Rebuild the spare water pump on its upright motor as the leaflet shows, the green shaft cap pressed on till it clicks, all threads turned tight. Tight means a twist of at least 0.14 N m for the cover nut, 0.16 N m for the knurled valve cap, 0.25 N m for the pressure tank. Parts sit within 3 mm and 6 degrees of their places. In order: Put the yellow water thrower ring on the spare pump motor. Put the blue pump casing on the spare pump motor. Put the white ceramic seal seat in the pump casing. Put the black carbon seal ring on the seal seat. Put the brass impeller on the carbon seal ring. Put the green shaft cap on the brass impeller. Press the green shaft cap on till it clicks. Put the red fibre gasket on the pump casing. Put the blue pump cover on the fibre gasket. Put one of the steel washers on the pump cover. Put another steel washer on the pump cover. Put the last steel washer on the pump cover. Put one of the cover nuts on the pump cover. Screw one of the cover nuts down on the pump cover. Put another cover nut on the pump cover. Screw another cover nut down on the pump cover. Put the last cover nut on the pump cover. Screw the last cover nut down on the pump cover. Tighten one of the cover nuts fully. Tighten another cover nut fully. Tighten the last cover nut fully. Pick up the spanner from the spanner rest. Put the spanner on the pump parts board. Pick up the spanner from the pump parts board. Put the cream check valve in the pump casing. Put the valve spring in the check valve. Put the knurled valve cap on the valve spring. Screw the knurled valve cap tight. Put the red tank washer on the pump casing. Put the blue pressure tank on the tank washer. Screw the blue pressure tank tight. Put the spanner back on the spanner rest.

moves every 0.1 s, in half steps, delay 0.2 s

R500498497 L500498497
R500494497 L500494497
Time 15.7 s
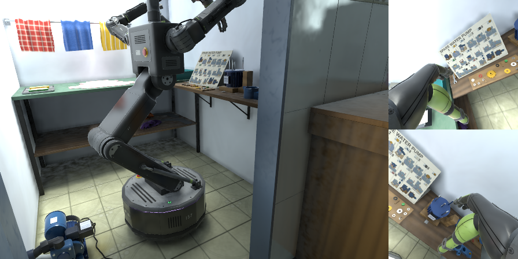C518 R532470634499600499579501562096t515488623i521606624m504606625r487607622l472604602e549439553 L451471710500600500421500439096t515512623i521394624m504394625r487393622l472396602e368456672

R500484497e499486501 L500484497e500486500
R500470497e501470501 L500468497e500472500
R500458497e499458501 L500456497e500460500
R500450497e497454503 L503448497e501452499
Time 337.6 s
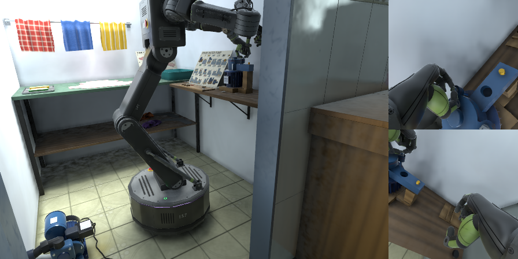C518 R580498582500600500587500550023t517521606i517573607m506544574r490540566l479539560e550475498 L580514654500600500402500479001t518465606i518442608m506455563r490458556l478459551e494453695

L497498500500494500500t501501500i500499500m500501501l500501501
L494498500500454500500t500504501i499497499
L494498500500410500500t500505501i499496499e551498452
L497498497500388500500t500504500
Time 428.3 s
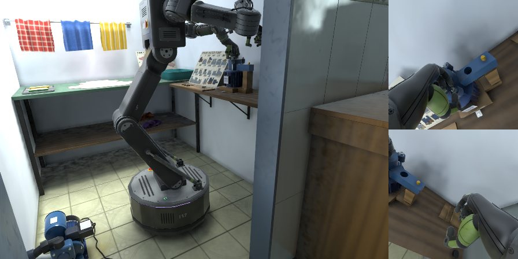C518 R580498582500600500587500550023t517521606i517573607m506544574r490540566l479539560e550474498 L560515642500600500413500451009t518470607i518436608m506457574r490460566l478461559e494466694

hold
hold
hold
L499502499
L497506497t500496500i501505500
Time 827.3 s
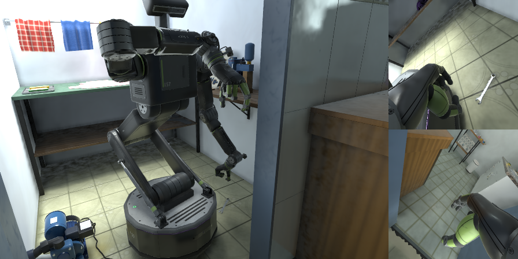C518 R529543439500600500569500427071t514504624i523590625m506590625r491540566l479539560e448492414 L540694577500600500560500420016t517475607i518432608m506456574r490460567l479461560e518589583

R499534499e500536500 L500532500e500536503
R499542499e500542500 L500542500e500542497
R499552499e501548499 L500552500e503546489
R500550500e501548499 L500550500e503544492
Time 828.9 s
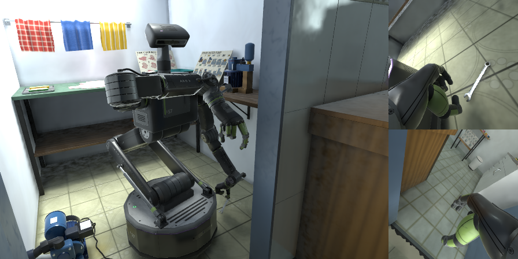C518 R529578439500600500569500427071t514504624i523590625m506590625r491540566l479539560e448527413 L540729577500600500560500420016t517475607i518432608m506456574r490460567l479461560e518623582

R499540499e500542500 L500540500e500542500
R499542499e500542500 L500540500e500542500
R500542500e500542500 L500540500e500542500
R500536500e500538500 L500534500e497540505
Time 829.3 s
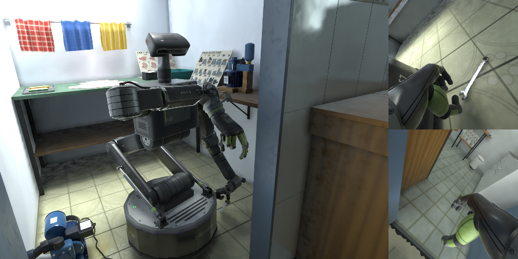C518 R529587439500600500569500427071t514504624i523590625m506590625r491540566l479539560e448536413 L540738577500600500560500420016t517475607i518432608m506456574r490460567l479461560e518632582

R500526500e499532501 L500526500e494538514
R501514499e499520501 L500516500e495526512
hold
hold
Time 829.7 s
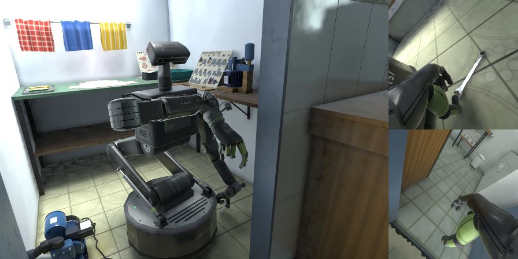C518 R529594439500600500569500428071t514504624i523590625m506590625r491540566l479539560e448543414 L540745577500600500560500420016t517475607i518432608m506456574r490460567l479461560e517639584

R499502499
hold
hold
L498510510497490497500t500501500i500498500
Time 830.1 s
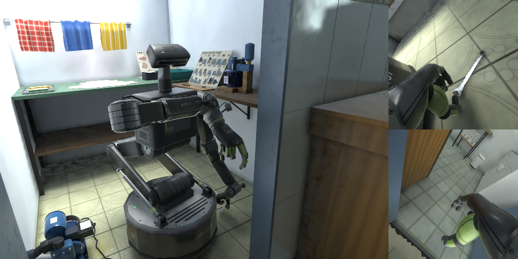C518 R529594439500600500569500428071t514504624i523590625m506590625r491540566l479539560e448543414 L540745577500600500560500420016t517475607i518432608m506456574r490460567l479461560e518639584

L496522520496482496500
L494528527495478494500
L496528525493476493500
L494528524495476494500
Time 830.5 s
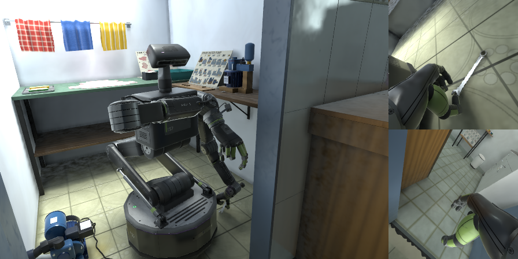C518 R529594439500600500569500428071t514504624i523590625m506590625r491540566l479539560e448543414 L539748579502600498566497425017t517476607i518430608m506456574r490460567l479461560e518640583

L496524520496480496500
L498512513497488497500
hold
hold
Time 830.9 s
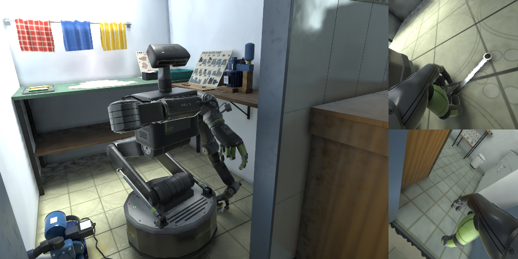C518 R529594439500600500569500427071t514504624i523590625m506590625r491540566l479539560e448543414 L539754584507600495577492437017t517476607i518430608m506456574r490460567l479461560e519640581

hold
L501506499
L501512499500502500500
L501512499
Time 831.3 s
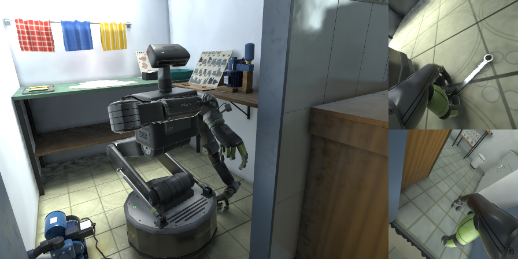C518 R529594439500600500569500427071t514504624i523590625m506590625r491540566l479539560e448543414 L539754584507600495578491438017t517476607i518430608m506456574r490460567l479461560e520640581

L501510499
L501506499
hold
hold
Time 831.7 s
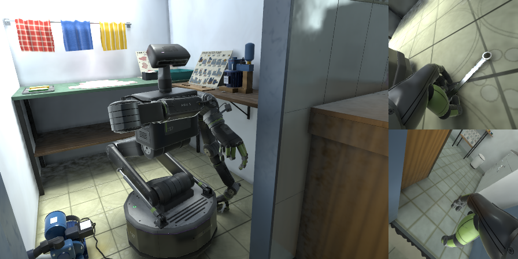C518 R529594439500600500569500427071t514504624i523590625m506590625r491540566l479539560e448543414 L539757584507600494577491437017t517476607i518430608m506456574r490460567l479461560e523640576

L500500500i499500500
L500502500
hold
hold
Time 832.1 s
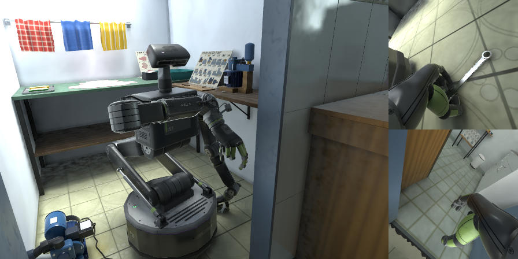C518 R529594439500600500569500428071t514504624i523590625m506590625r491540566l479539560e448543414 L539757584507600495577492437017t517476607i517431607m506456574r490460567l479461560e523640575

Lt500495500i500504501
hold
hold
L503502497t500498500i500505501
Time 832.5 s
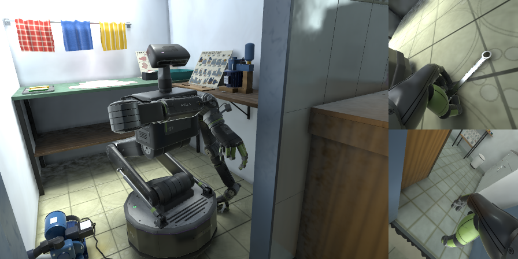C518 R529594439500600500569500428071t514504624i523590625m506590625r491540566l479539560e448543414 L539757584506600495577492437013t517473607i517432607m506456574r490460567l479461560e524640575

hold
Lt500498500
Lt500498500i500505500
Lt500497500
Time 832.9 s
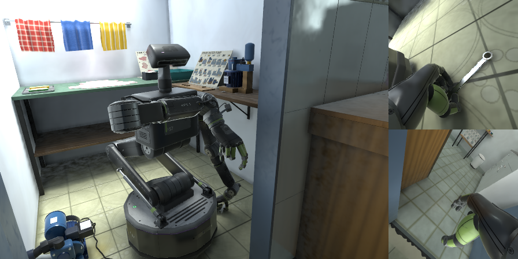C518 R529594439501600500569500428071t514504624i523590625m506590625r491540566l479539560e448543414 L538757585506600495577493437010t517470607i517434608m506456574r490460567l479461560e524640575

Li500505500
Lt500497499i500505500
hold
Lt501500500i500505501
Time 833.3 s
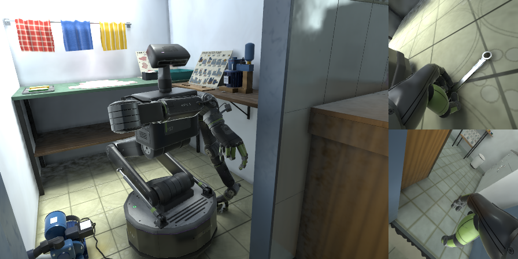C518 R529594439501600500569500428071t514504624i523590625m506590625r491540566l479539560e448543414 L539757585506600495577492437005t517468607i518438607m506456574r490460567l479461560e524640575

Lt500502500i500500501
Lt500499499i500502499m500500499r500500498l500500499
Lt500497498i501503498m500500497r500500497l500500497
Lt501495498i501505498l501500497
Lm500500497r500500497
Lm500500497r500500497l501499497
